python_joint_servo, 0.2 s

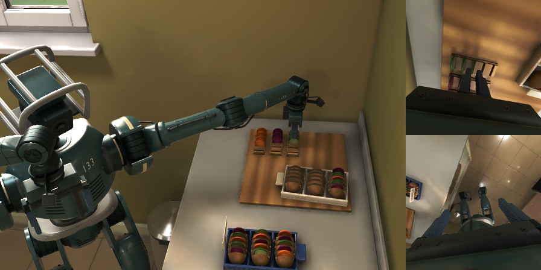R joints 152 18 -110 85 -33 100 -119, 347 -57 377, 0 0 -100, 0 -100 0, 110. L joints 121 63 93 43 57 80 -52, 110 809 70, -1 1 -100, 76 -65 -2, 12. Torso joints 341. Base. Camera 1137 -95 1136, -70 36 -62, 50 86 -7
right.servo_j([2.658, 0.319, -1.926, 1.490, -0.570, 1.737, -2.078])
right.gripper.move(0.110)
left.servo_j([2.105, 1.092, 1.631, 0.746, 0.992, 1.391, -0.911])
left.gripper.move(0.012)
torso.move(0.341)
base.move(0.000, 0.000, 0.000)

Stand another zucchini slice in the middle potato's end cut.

left.servo_j([2.067, 1.107, 1.686, 0.753, 0.987, 1.354, -0.916])
